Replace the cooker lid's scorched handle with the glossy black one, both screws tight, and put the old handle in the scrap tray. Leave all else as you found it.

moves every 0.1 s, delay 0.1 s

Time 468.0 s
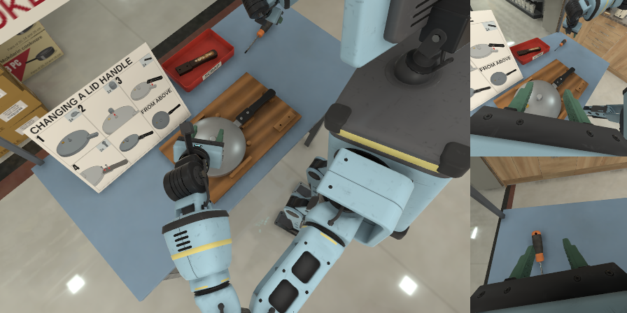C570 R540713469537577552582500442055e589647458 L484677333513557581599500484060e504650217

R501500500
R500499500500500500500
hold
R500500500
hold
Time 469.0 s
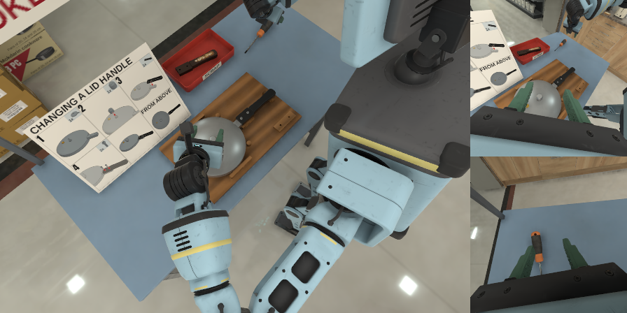C570 R540713469538576552582499442055e590645458 L484677333513557581599500484060e504650217

hold
hold
hold
hold
hold
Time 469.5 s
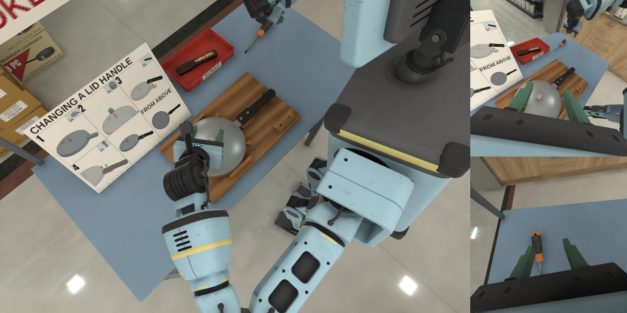C570 R540713469538576552582499442055e590645458 L484677333513557581599500484060e504650217

done
